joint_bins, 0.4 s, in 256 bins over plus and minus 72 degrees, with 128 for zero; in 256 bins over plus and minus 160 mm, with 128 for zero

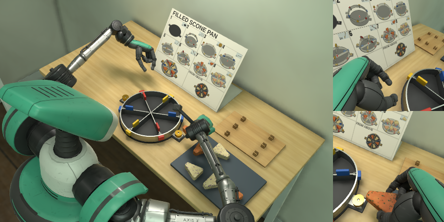R joints 97 56 -89 119 63 -56 75, 512 -76 951, -4 37 -93, 100 7 -1, 24, tips 15 18 125, 15 70 125, 6 44 69, -10 41 61, -21 40 55. L joints 72 43 -36 53 103 -85 -10, 616 283 982, -31 -60 -74, -90 44 2, 9, tips 15 -30 124, 16 -64 125, 6 -43 74, -10 -40 66, -21 -39 60. Torso joints 219. Base. Camera -161 -588 2002, 48 46 -75, 71 -71 1

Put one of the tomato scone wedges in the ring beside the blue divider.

128 99 127 120 117 117 149 23 128 128 128 128 128 128 128 128 128 128 128 128 128 128 128 128 128 128 128 128 128 128 24 128 128 128 128 128 128 128 128 128 128 128 128 128 128 128 128 128 128 128
